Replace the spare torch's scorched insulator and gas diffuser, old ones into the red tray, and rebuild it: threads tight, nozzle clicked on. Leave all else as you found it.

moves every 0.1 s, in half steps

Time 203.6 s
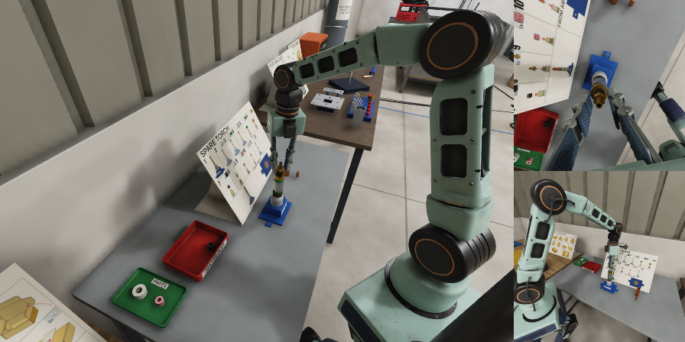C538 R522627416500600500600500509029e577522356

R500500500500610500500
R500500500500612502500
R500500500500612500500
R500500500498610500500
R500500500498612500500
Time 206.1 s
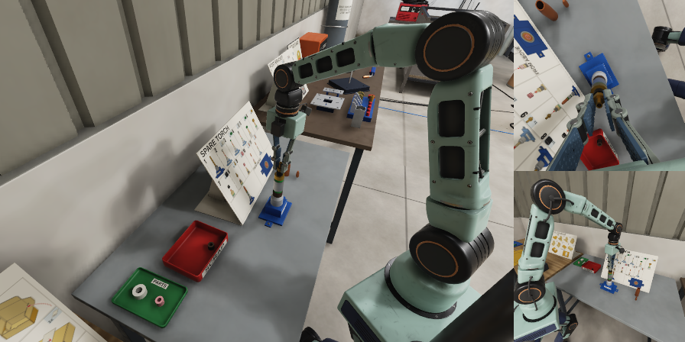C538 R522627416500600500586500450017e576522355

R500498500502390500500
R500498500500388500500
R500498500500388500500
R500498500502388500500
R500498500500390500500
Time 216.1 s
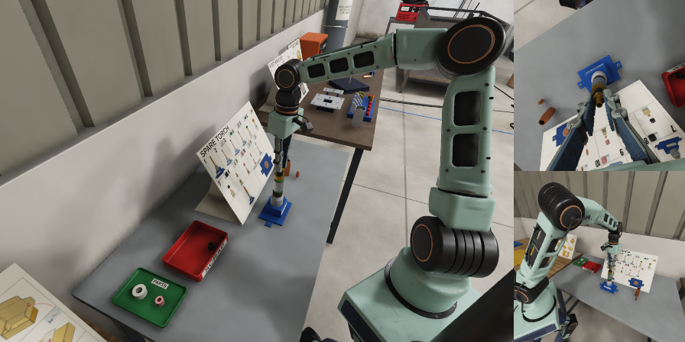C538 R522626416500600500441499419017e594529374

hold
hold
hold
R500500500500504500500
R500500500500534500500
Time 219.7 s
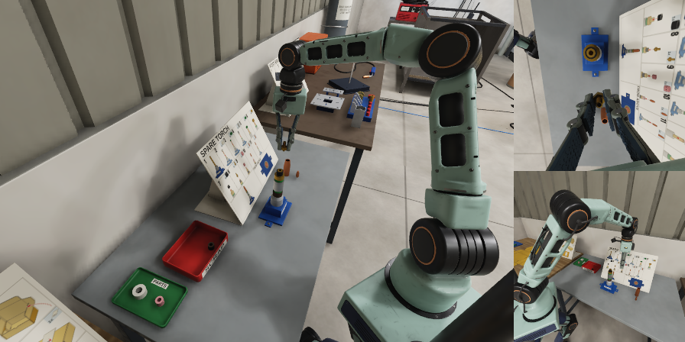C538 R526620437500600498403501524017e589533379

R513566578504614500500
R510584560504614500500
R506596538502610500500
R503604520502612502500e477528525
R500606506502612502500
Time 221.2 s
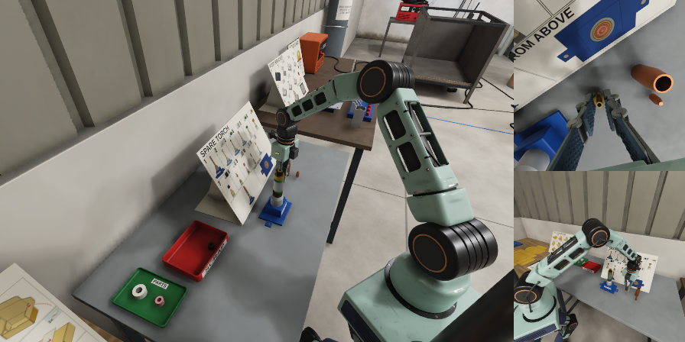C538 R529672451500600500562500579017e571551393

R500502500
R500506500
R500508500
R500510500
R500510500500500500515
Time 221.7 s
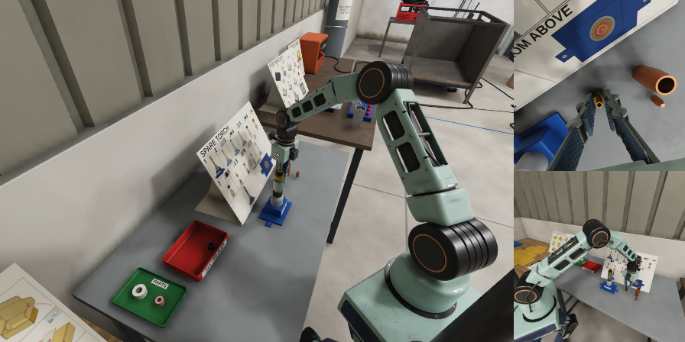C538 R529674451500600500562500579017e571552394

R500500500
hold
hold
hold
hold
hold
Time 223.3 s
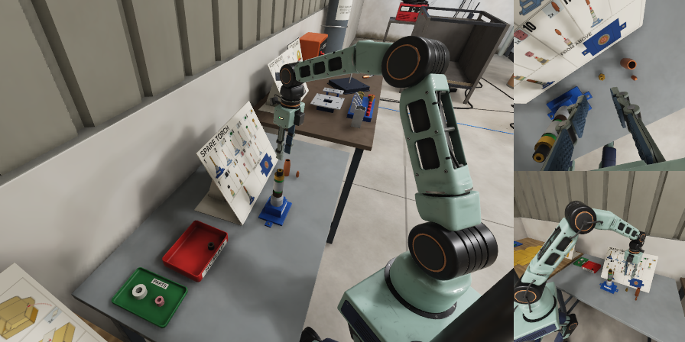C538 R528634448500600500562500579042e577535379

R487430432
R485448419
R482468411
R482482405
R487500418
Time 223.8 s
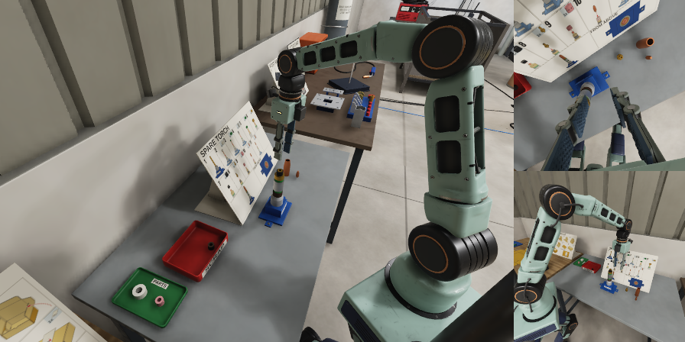C538 R524621426500600501562500579042e579524362

R489512434
R492526460
R495534478
R498538494
R500534500
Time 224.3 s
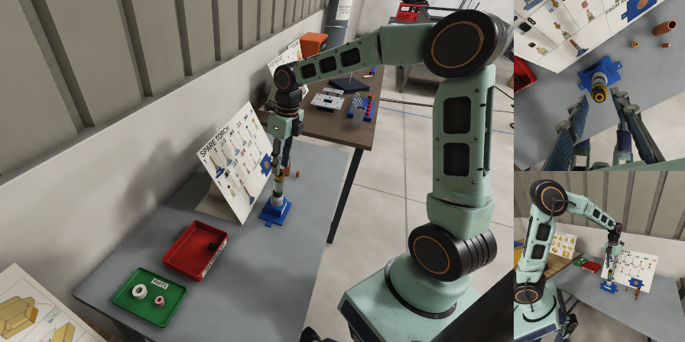C538 R522628416500600500562500579042e579523358

R500522500
hold
hold
R502498500500500500473
hold
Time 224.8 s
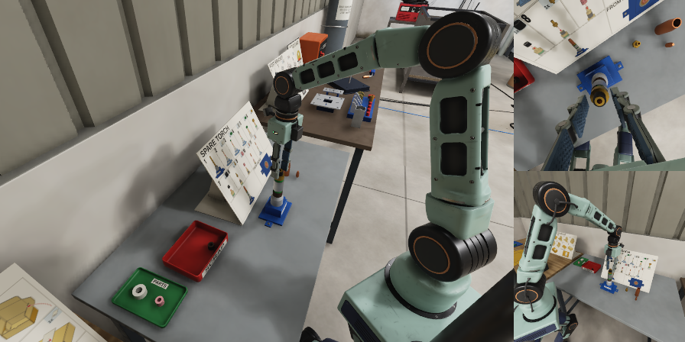C538 R522631416500600500562500579042e579523359

R500500500
hold
hold
hold
hold
hold
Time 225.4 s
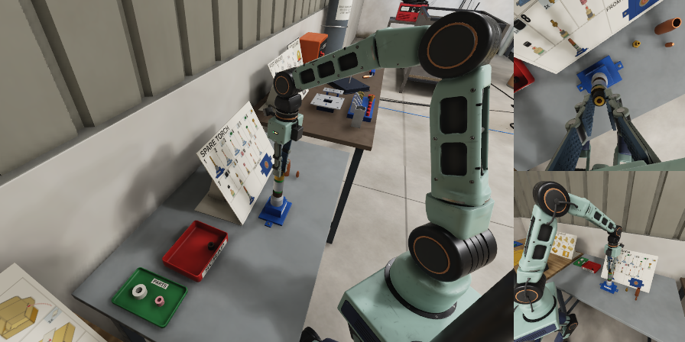C538 R522631416500600500562500579020e579523359

R500480500
R502458502
R510446508
R523448519
R546464538
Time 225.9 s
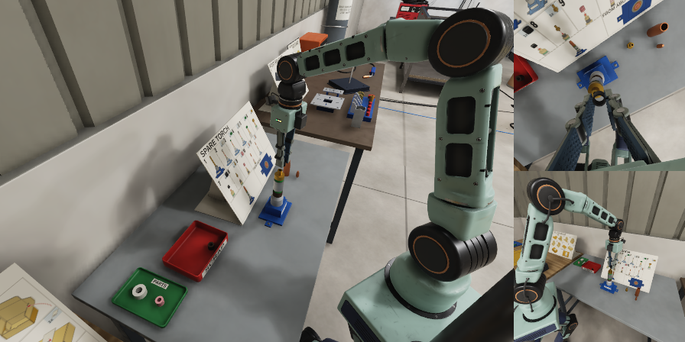C538 R524622417500600500562500579020e581522356

R566486553
R581502565
R583508569
R585514571
R583524569
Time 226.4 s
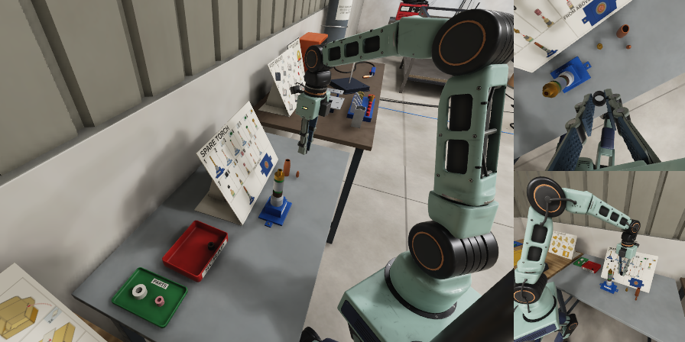C538 R545620434500600499562501579020e586523361

R579538565
R577550563e524520545
R566564555
R558576548
R548590538
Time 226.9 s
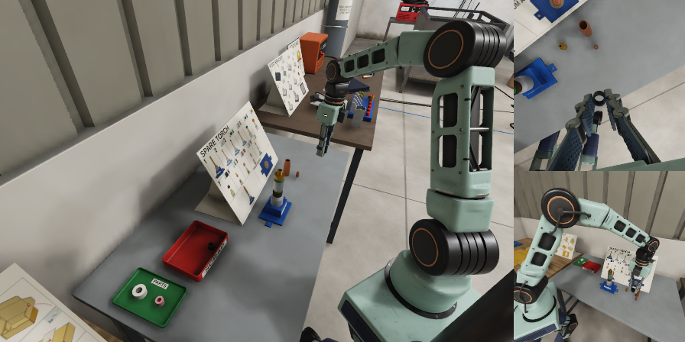C538 R565635450500600499562501579020e591529374

R535598531
R525606521
R517606513
R508600506
R502592502
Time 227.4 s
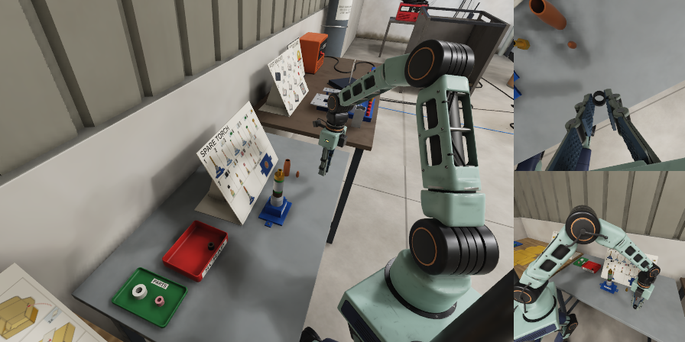C538 R571663455500600499562501579020e592540388

R498572502
R498548500
R500522498
R500506498502500500515
R500500500
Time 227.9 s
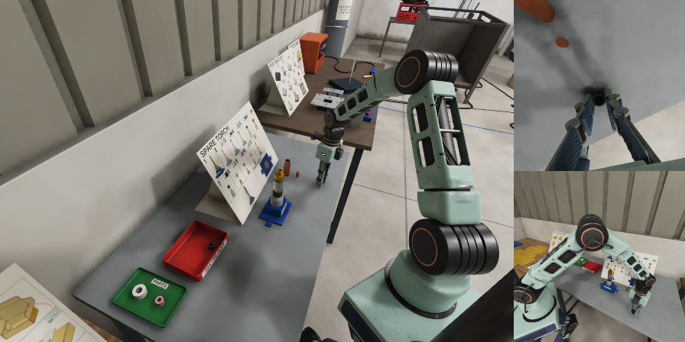C538 R571675455500600500561500579020e591545393

hold
hold
hold
hold
R500480500
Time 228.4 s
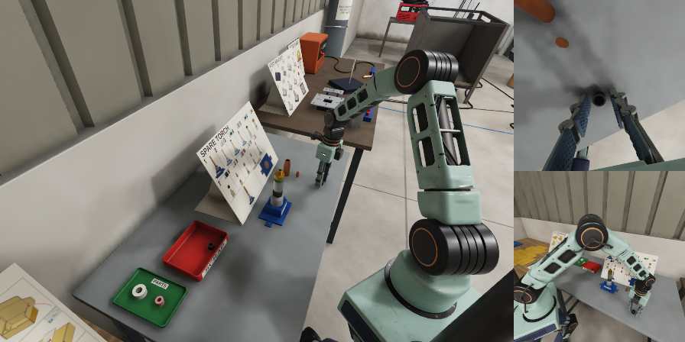C538 R571674455500600500561500579035e591545393

R500456500498508500517
R498428498498544500500
R496408496500582500500
R488398491500598500500
R481396483498602500500
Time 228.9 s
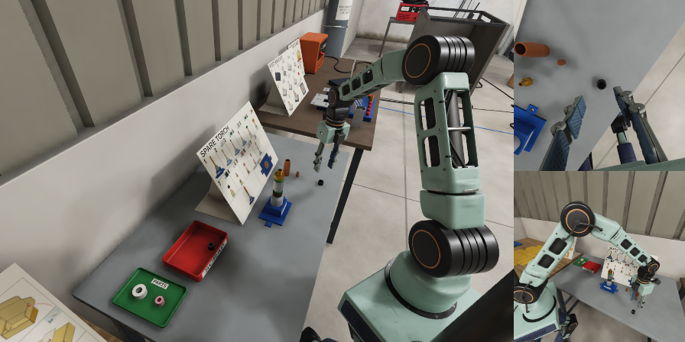C538 R569652454500600500595500530052e587536382

R471398475498606500500
R461404470498604500500
R450416460498602500500
R442428452498602500500
R432440445498604500500
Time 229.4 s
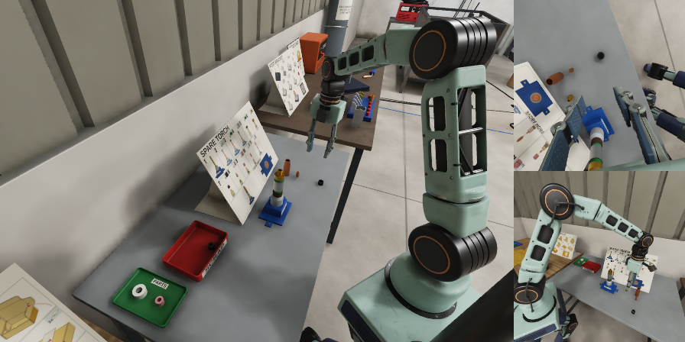C538 R557628443500600500578500437052e580526366

R425452439498604500500
R421468435498604500500
R419478433498606500500
R417488431498604500500
R417496433498604500500
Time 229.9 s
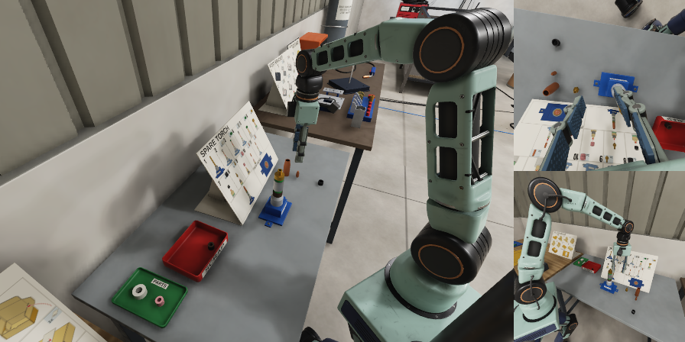C538 R535621426500600500492500400052e574522353

R423504439498604502500
R436514449498596502500
R459536466498564500500
R479556483498524500500
R492556494
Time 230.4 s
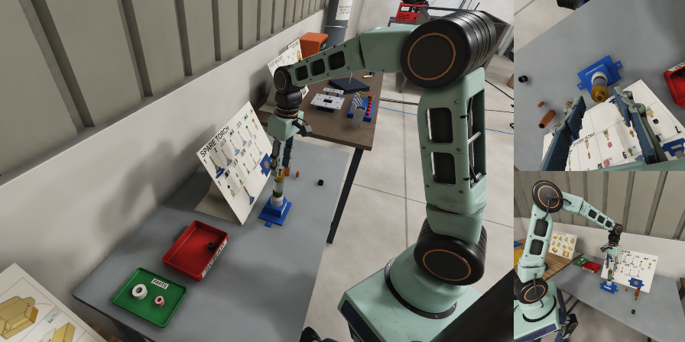C538 R522630416500600499439500421052e568523350

R498544498
R500522500
R500508500502500500470
hold
R502500500500500500500
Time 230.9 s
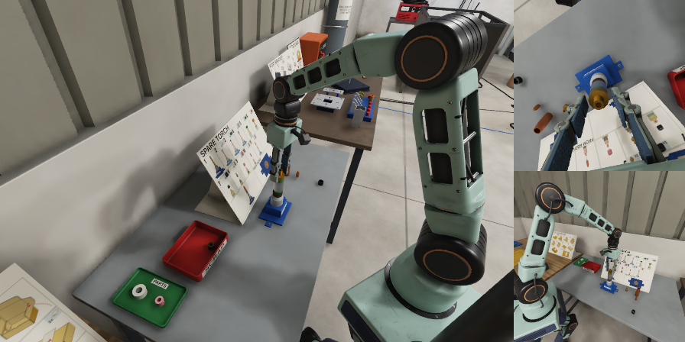C538 R522635416500600500439500421037e566524351

hold
hold
hold
hold
hold
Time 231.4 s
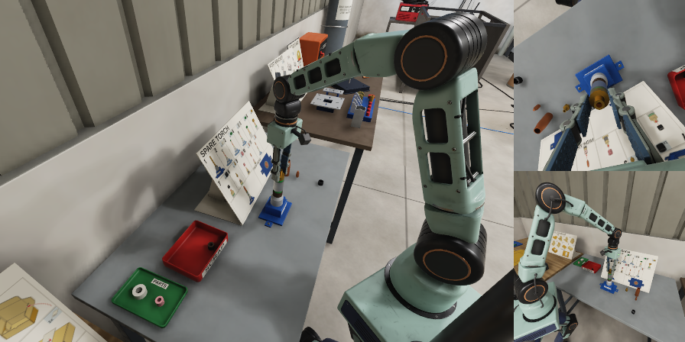C538 R522635416500600500439500421032e566524351

R500498500500478500500
R500498500500450500500
R500498500500418500500
R500498500500394500500
R500498500502386500500e521498513
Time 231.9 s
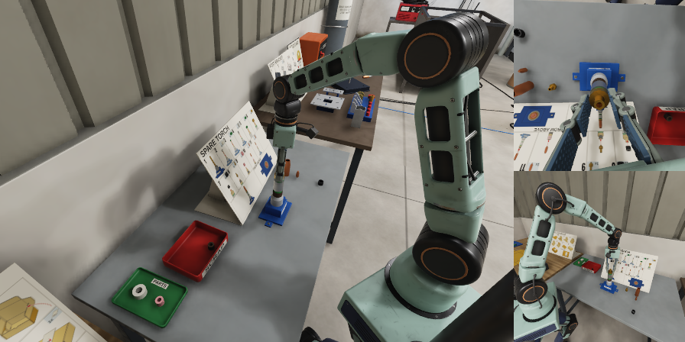C538 R522635416500600499500499400032e568524353

R500498500502384500500
R500498500502384500500
R502498500502384502500
R502498500502382502500
R502498500502382500500
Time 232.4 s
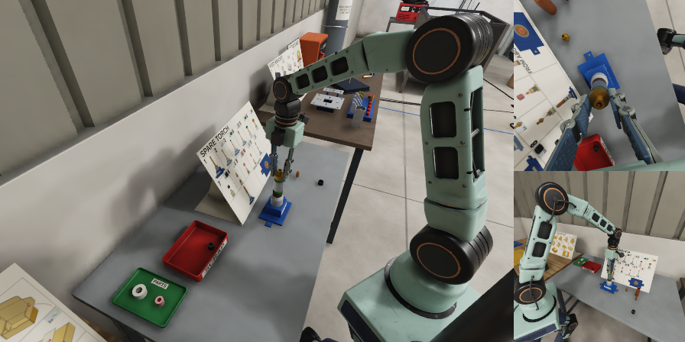C538 R522634416500600499589500454032e572524356

R502498500502382500500
R502498500502382500500
R502498502500384500500
R502498502500382500500
R502498502500384500500
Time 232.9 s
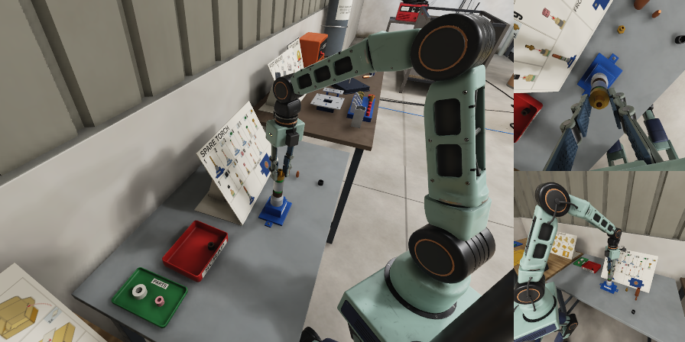C538 R522634416500600499582500558032e576524358

R500498502502382500500
R500498502502384500500
R500498502502384500500
R500498502502384500500
R500498502502386500500
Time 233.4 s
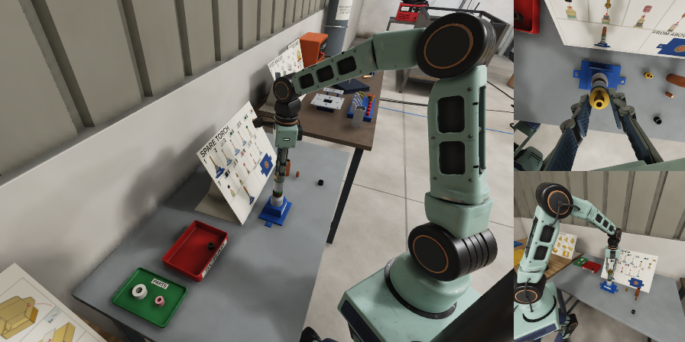C538 R522634416500600499488501599032e579524362

R500498502502384500500e521504517
R500498502502382500500
R500500502502382500500
R500500502502384502500
R500500500500384502500
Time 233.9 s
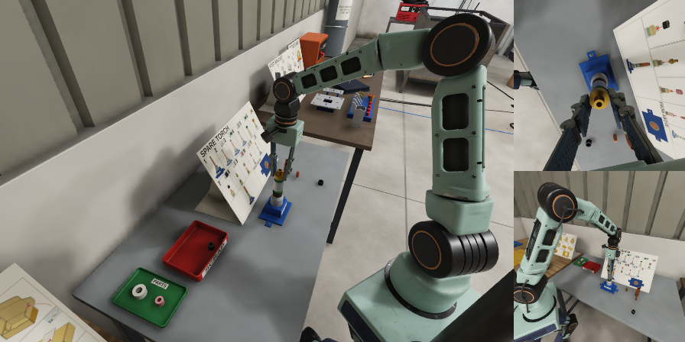C538 R522634416500600499406501535032e584526366

R500500500500384500500
R500500500500382500500
R502500500500384500500
R502500500500384500500
R502500500500390500500e536518537
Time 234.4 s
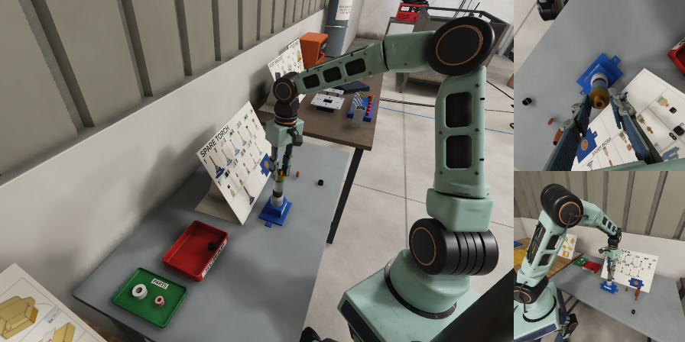C538 R522634416500600500426500433032e589528372

R502500500500430500500
hold
hold
hold
R502500500500500500512
hold
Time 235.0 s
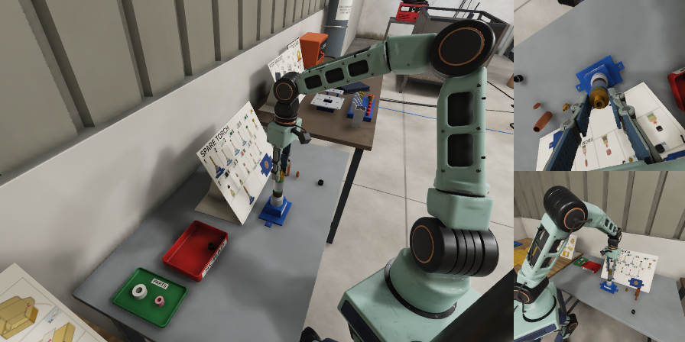C538 R522634416500600500441500419033e592530376

hold
R500500500
R500500500500526500500
R500500500500572500500
R498500498500602500500
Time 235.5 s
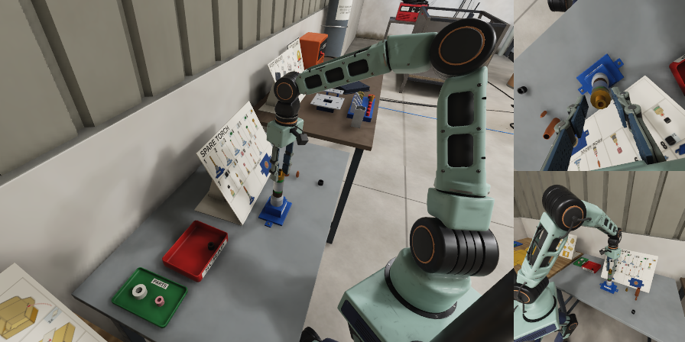C538 R522634416500600500423500437044e591529374

R498500498500612502500
R500500500500612502500
R500498500500614500500
R500500500498614500500
R500500500500612500500
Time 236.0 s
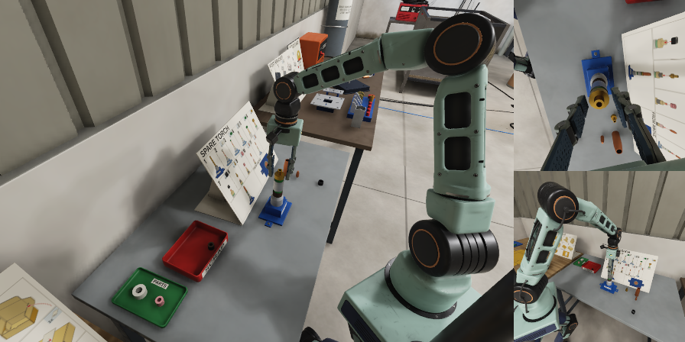C538 R522634416500600500407500536044e585526367

R500500500500612500500
R498498500500612500500
R500500500498614500500
R500500500498614500500
R500500500500612500500
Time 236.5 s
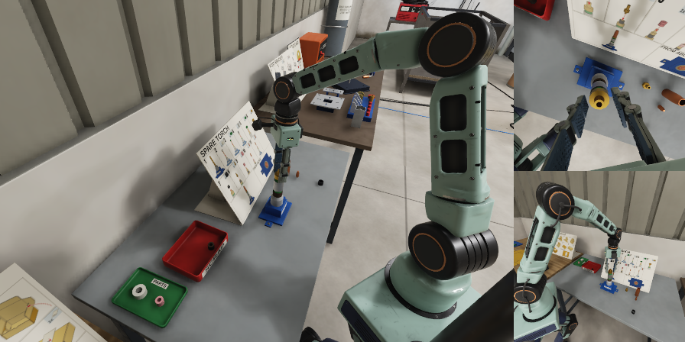C538 R522634416500600499487501599044e580525363

R500500500500612500500
R500500500500614500500
R500500500500612500500
R500500500498612500500
R500500500498614500500
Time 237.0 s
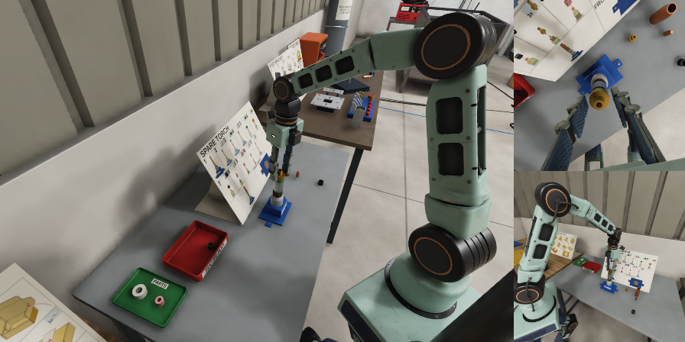C538 R522634416500600500580500560044e577524359

R500500500500614500500
R500500498500612500500
R500500500500614500500
R500500500500614500500
R500500500500614500500
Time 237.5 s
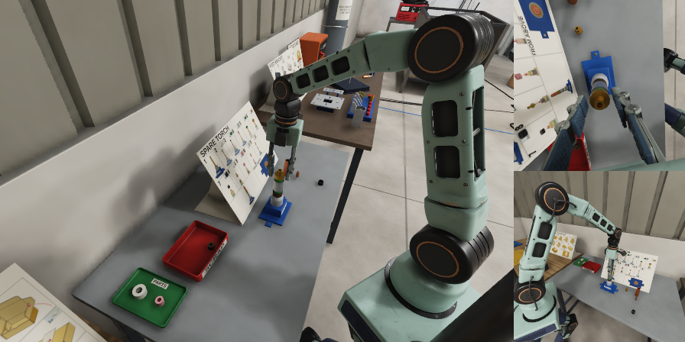C538 R522634416500600500591500459044e573523356

R500500500498612500500e496500494
R500500500498612500500
R500500500500612500500
R498500500500612500500
R500500500500612500500
